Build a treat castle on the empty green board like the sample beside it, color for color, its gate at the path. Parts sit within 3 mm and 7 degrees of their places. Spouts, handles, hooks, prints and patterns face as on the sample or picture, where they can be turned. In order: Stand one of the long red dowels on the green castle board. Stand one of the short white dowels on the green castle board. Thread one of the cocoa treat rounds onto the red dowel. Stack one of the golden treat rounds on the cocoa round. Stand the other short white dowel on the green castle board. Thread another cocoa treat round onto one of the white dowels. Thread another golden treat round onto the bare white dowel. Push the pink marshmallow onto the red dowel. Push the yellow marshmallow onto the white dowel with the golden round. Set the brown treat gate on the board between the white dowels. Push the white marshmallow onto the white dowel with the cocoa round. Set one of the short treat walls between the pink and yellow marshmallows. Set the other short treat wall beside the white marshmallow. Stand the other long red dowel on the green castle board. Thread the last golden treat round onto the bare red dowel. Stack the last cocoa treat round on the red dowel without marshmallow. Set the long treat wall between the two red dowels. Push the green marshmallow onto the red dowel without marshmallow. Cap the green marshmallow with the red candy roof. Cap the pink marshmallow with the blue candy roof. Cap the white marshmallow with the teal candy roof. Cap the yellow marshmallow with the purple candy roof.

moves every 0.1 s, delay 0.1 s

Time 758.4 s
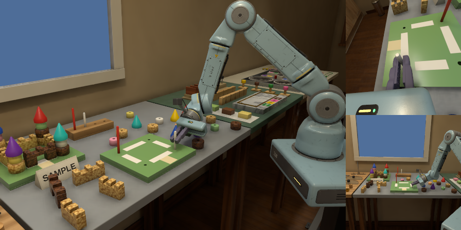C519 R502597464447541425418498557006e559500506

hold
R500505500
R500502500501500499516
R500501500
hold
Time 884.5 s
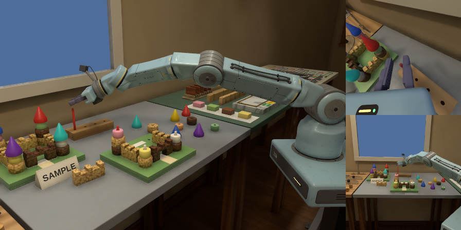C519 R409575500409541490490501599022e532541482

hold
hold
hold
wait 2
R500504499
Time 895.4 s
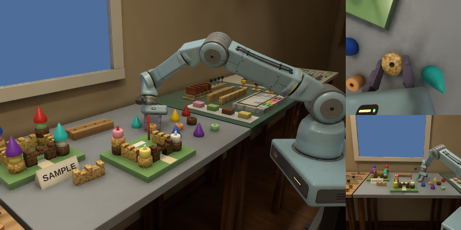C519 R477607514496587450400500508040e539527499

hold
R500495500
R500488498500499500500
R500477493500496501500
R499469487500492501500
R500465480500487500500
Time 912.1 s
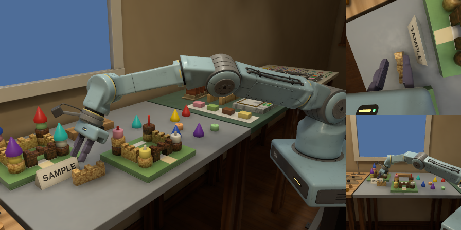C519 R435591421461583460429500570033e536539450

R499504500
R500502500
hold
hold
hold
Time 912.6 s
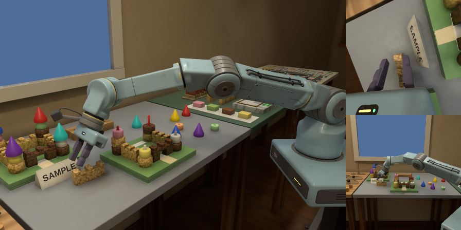C519 R435593421460583461430500572033e536540449

R500505499
R501511498
R501520497
R501524498
R501521498
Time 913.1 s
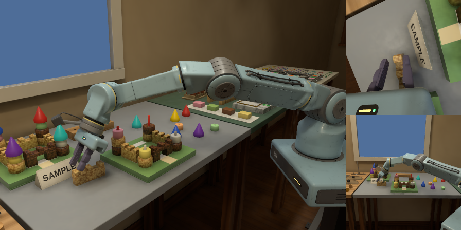C519 R435599420460583461430500572033e536543448

R502514498500500500485
R502506499
R501502499
hold
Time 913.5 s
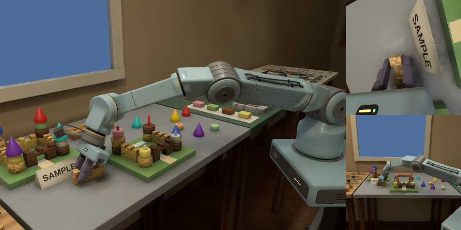C519 R436604420460583461430500572022e536544447

hold
R500499500500500500497
hold
hold
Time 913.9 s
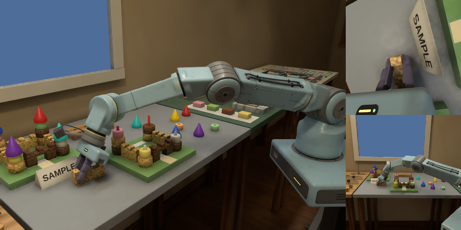C519 R436604420460583461430500571020e536544447

hold
R500493500
R500484501
R501471502
R503462504
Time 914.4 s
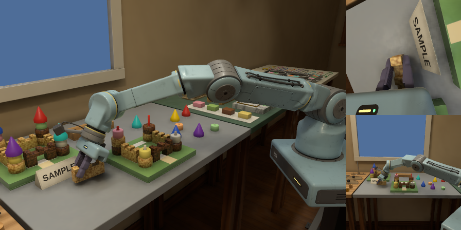C519 R436599420460583461430500571020e537540447

R506456509499499500500
R509456515500498500500
R514461524500498500500
R520469531500497500500e517459508
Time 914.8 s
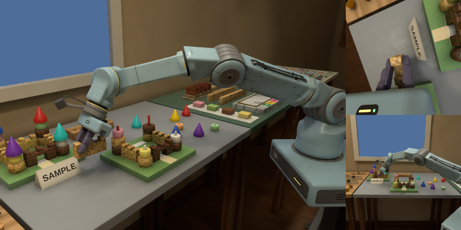C519 R438583424460582460429500571020e539530449

R524478540500497500500
R527486544500496500500
R528491547500496500500
R528493546500496500500
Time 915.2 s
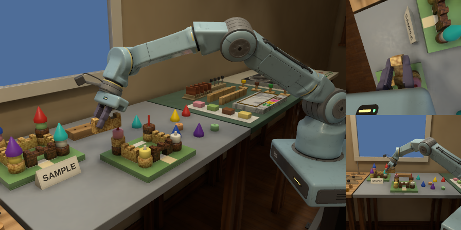C519 R448572440461582458426499567020e547513455

R526498544501496500500
R524504540501497500500
R517512530500498500500
R511517518
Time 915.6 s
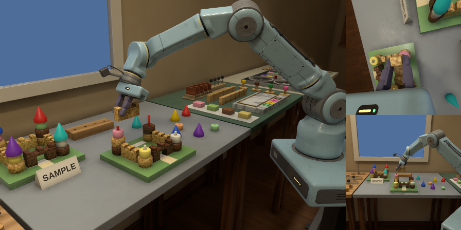C519 R460572461463582456422498563020e554501467

R505515509500499499500
R502510503
hold
hold
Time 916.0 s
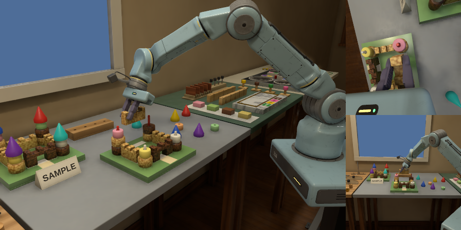C519 R462577464464582456422499562020e553502468

hold
hold
hold
R499507501501500500500
R498514503502501500500
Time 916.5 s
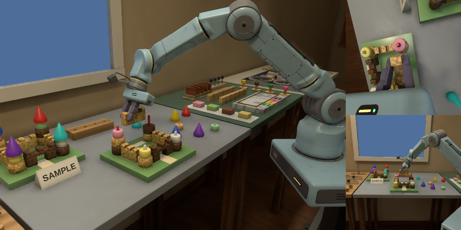C519 R462578464464582456422499562020e553502468

R498520502
R500522500
R500523500
R500523500
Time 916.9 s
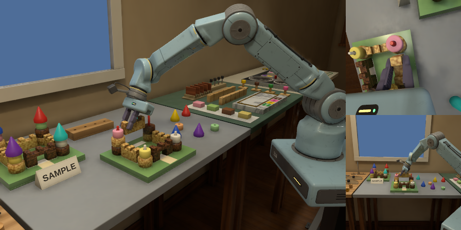C519 R462588465464583457422498563020e549506468

R501524500
R501522500
R500519501
R500514500
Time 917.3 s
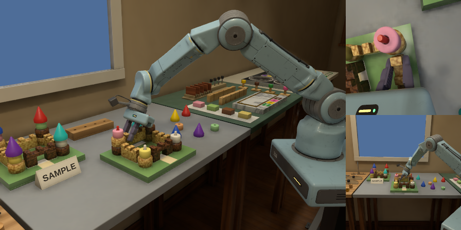C519 R462596465464583457422498563020e547509469

R500507499
R500503500
hold
hold
hold
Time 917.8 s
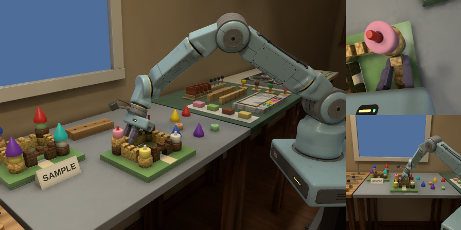C519 R462599465464583457422498563020e546511469

R501500499
hold
R500500499
R500500500500500500511
R500500500
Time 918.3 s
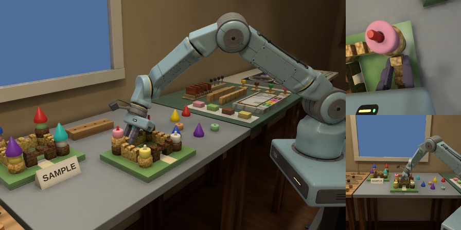C519 R462599465464583457422498563021e546511469

hold
hold
hold
R499499501
R498497501
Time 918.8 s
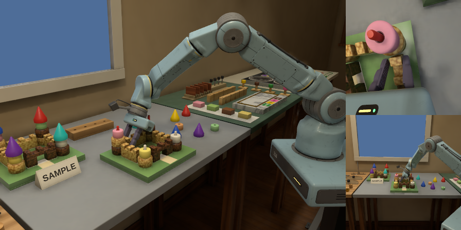C519 R462599465464583457422498563031e546511469

R498492501
R499484500
R501471501
R504461503
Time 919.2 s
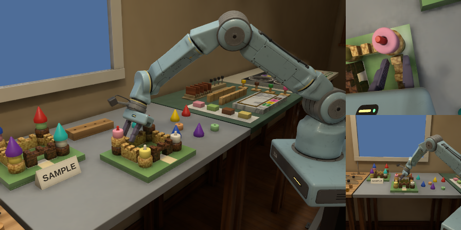C519 R462594465464583457422498563031e547509469

R510459508
R517465513
R527477520500499499500
R535489525
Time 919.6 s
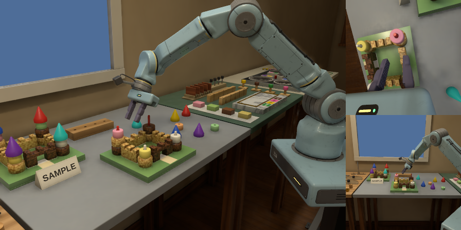C519 R469577471464583457422498562031e557497471

R539501529
R543507532501499500500
R544510532501498499500
R545510532500498499514
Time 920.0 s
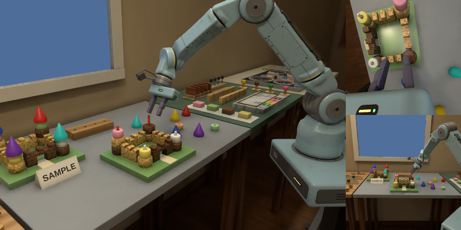C519 R485578482465583457421498561031e564490477

R545511532500497499500
R544510532501497499500
R543510532501497499500
R545510532501496498500
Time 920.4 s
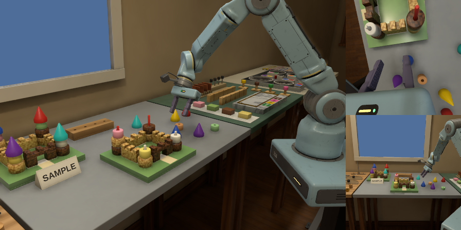C519 R507583498467584457418498558045e572484487

R544510532501495498500
R544510532501495499500
R544511533501495498500
R543511532501494498500
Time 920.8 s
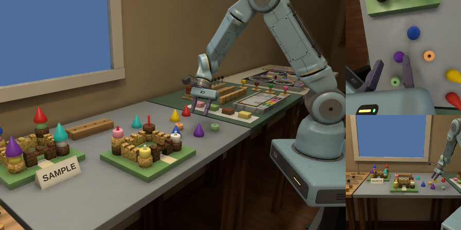C519 R526588513472585456414499552045e577482496

R537511527501495499500
R529510521501496499500
R518508513
R509507507501499499500
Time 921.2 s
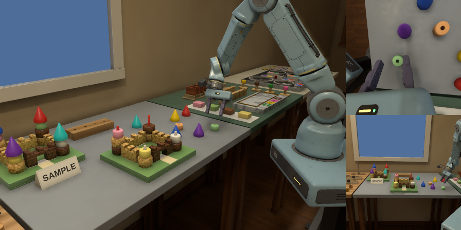C519 R539592522476586455411500546045e579483503

hold
hold
R500500500
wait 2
R500506500
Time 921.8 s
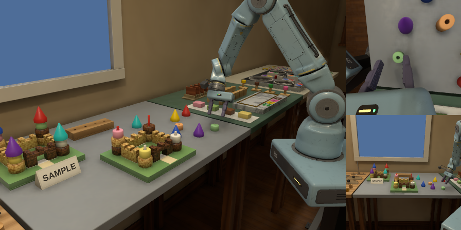C519 R540593522477587456411500546045e579484504

R500513500
R499523500
R499529499
R501525499
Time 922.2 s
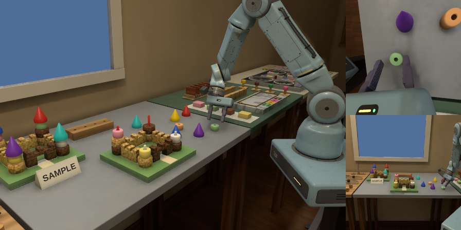C519 R540601522477587456411500546045e575487506

R503517499500500500486
R502508499
R501502499
hold
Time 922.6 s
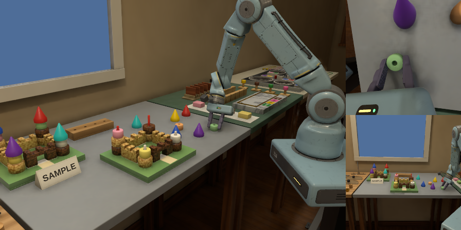C519 R541607522477587456411500546032e571491510

R500500500
hold
hold
R500493500
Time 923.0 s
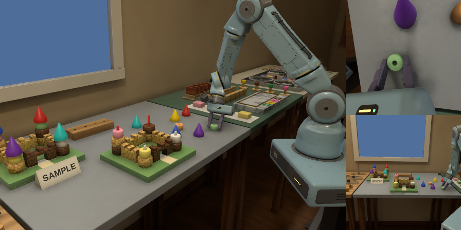C519 R541607522477587456411500546032e571491510

R499486499
R493478496
R485474492
R474473485500501500500
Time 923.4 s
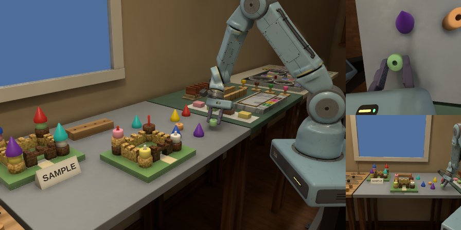C519 R539600521477587456411500546032e574488507

R465476480500502500500
R459478476500502500500
R457480475500502501500
R456480475500502501500
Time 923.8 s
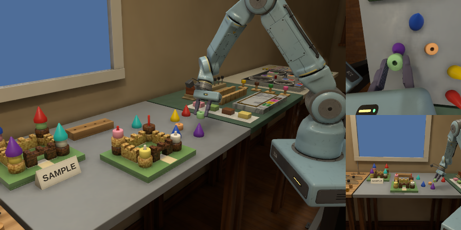C519 R521588510475587457413499549032e574484494

R456481475
R456481475500502501500
R456481474500502501500
R456481475501502500500
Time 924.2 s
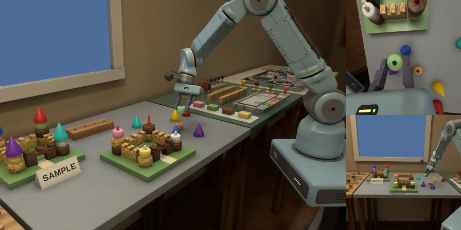C519 R501579499474586457414499551032e570486486

R457482476501502500500
R463485479500502501500
R470491484
R480496490
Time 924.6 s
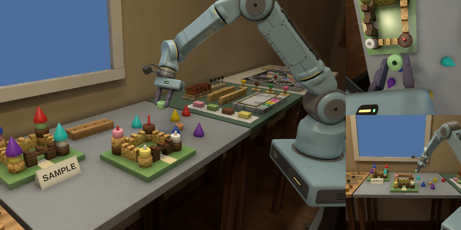C519 R487573491472587459415498553032e565489481

R490500494
hold
hold
hold
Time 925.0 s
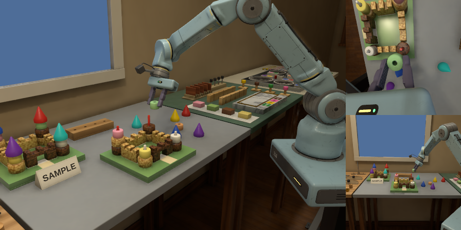C519 R483573488472587458415498553032e563491480

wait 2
R496501498
R492502495
R489506493
R489508492
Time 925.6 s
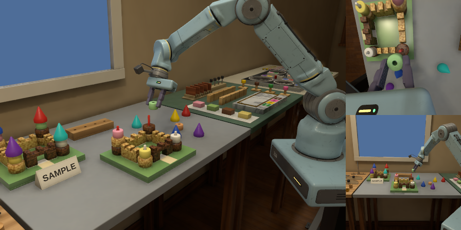C519 R480574487472587458415498553032e561493479

R492509495
R497509498
R499507500
R500506500
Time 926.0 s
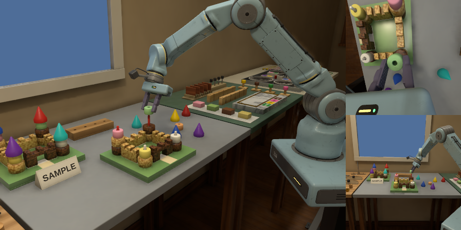C519 R477577485472587458415498553032e559495479

R500507500
R500508500
R500509500
R500509500
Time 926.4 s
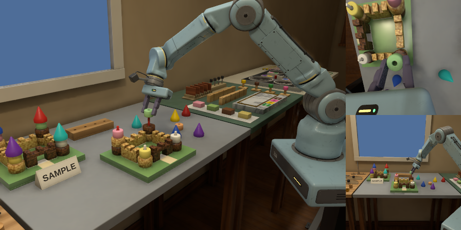C519 R477580485472587458415498553032e557496479

R500506500
hold
hold
hold
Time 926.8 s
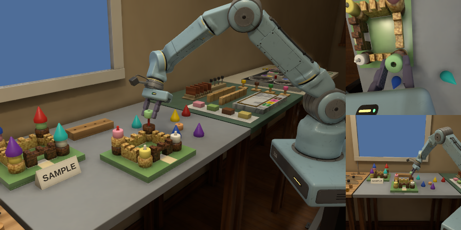C519 R477582485472587458415498553032e557497479

R500500500500501500511
R499500500
hold
hold
R499499501
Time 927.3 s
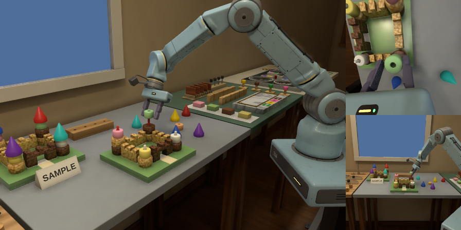C519 R477583485472587459416498554043e557497479

R498498502
R498495502
R499489501
R500485499
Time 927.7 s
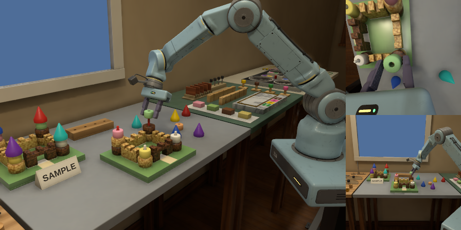C519 R477581486472587459416498554043e556497479

R501484499
R502488497500500500473
R505494494
R505499494
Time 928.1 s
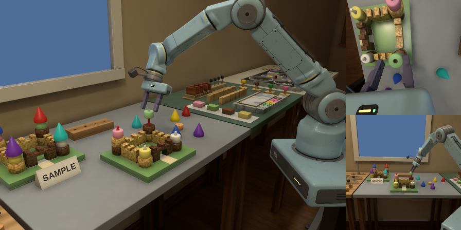C519 R477575485472586459416498554042e559494479

R503500497
R501504499
R500509500
R499514500
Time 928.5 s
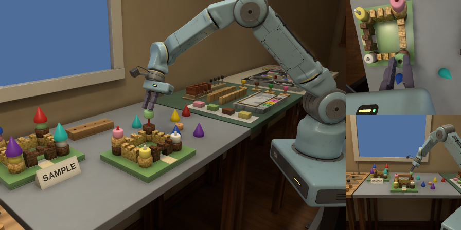C519 R478575483472586459416498554016e560493478

R499517501
R500518500e493508498
R500516500
R500511500
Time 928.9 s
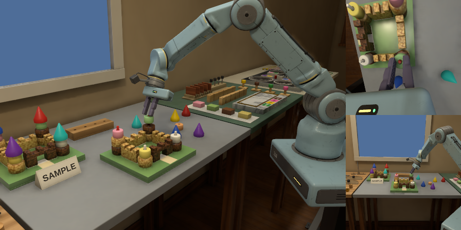C519 R478581484472586458416498554016e558496478

R500506501
hold
hold
hold
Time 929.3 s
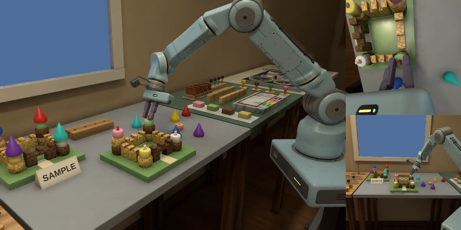C519 R478584484472586458416498554016e557497478

hold
R500495500
R500488501
R501483505
R504483511500499500537
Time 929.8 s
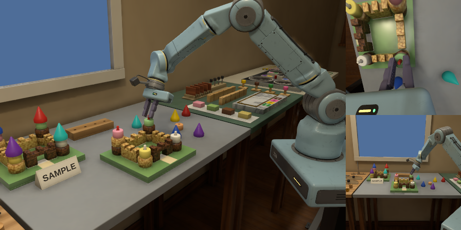C519 R478581484472586458416498554016e558496477

R510488525
R515495537
R517503545500499500500
R518508548
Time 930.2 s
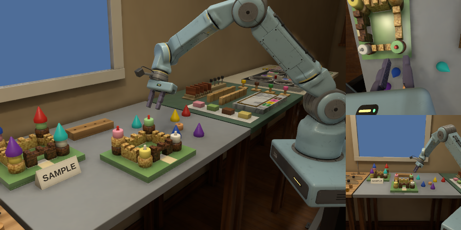C519 R482576494472586458415498553034e561493483

R519509550500499500500
R519509550500498499500
R519510549
R519510549500499500500
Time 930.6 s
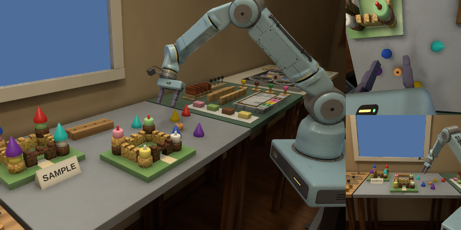C519 R492580518474587458414499551053e561496498

R519509549499499500500
R519509550
R518510549500499500500
R519510549500499500500
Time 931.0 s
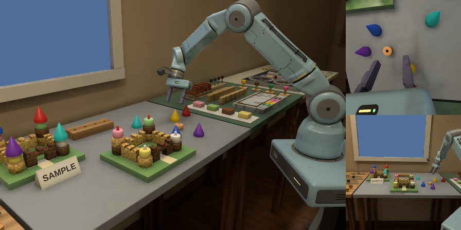C519 R499584537474586456413499550053e562499509

R519510549500499500500
R518510548
R516510541500499499500
R512510532
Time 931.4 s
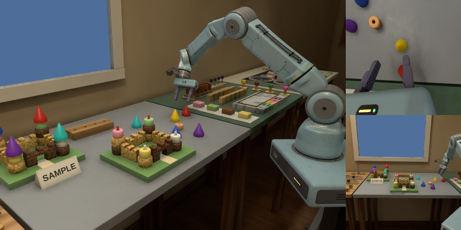C519 R508589561475586456412500548053e563508526

R507508520
R504506510
R501503502
hold
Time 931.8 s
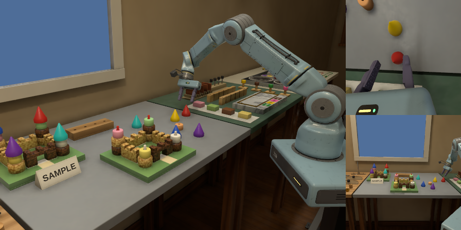C519 R511592568476587456412500548053e564511530

hold
hold
hold
R501507501
R502516501
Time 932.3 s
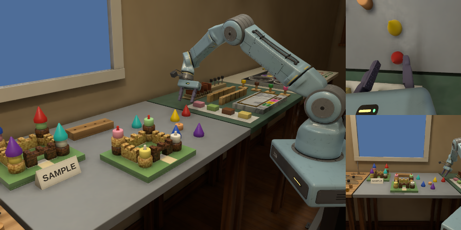C519 R511593568476587456412500548053e564512530

R502527501
R501532500
R502529499
R502520499500500500485
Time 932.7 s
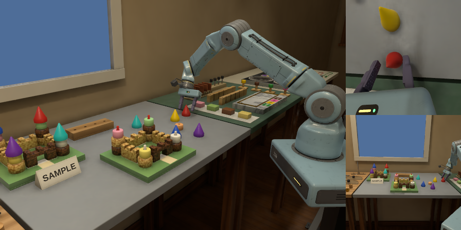C519 R512605568476586456412500548053e561517533

R502509499
R501503500
hold
hold
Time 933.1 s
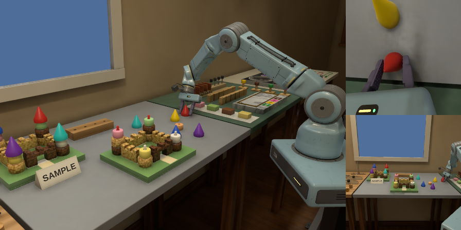C519 R513608568476587456412500548041e561518533

R500494500500500500496
R500487499
R499479497
R498475494
